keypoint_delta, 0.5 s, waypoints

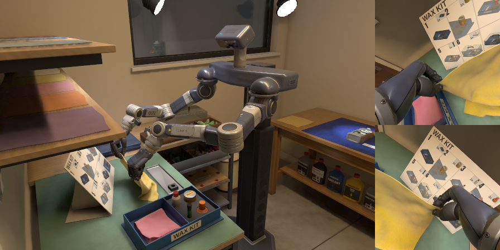R -357 612 1202, 8 99 -12, -84 0 -54, 0, tips 14 40 125, 24 50 125, 7 52 127, -10 43 56, -22 42 51. L -235 610 996, -4 100 7, 88 0 48, 0, tips 16 -40 124, 25 -50 126, 6 -48 125, -10 -43 56, -22 -42 51. Base. Camera 1576, -1 35 94, 100 3 0

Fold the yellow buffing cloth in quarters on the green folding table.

R480520489500501500500501500t502518493i497491496m499490495r500499501l501499501 L481521489500500499500500499t501484494i496510496m500506496r500500500l500500500 B500500500
